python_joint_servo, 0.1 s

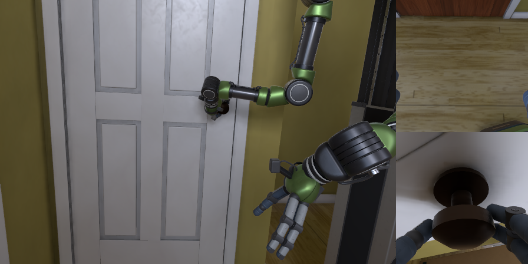R joints 31 -2 97 -42 -92 113, 266 -573 1066, -71 -67 -20, -36 11 93, 53, tips 0 -35 144, 12 33 147, -12 35 146. L joints 18 0 89 48 -92 40, 533 237 947, 52 -14 -84, -32 -94 -5, 126, tips 0 75 145, 12 -74 147, -12 -74 147. Torso joints 816. Camera 864 668 1262, -35 -91 -23, -94 35 5
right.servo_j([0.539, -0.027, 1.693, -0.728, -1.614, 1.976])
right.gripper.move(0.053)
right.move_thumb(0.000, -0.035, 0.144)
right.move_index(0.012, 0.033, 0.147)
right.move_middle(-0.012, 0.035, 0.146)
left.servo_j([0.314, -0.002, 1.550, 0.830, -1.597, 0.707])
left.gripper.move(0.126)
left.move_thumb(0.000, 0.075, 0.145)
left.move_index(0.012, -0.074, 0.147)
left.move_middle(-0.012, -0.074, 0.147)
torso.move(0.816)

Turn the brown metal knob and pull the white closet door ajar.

right.servo_j([0.381, -0.012, 1.697, -0.726, -1.721, 2.198])
right.gripper.move(0.037)
right.move_thumb(0.000, -0.003, 0.134)
right.move_index(0.012, 0.009, 0.140)
right.move_middle(-0.012, 0.008, 0.139)
left.servo_j([0.312, -0.001, 1.547, 0.830, -1.594, 0.706])
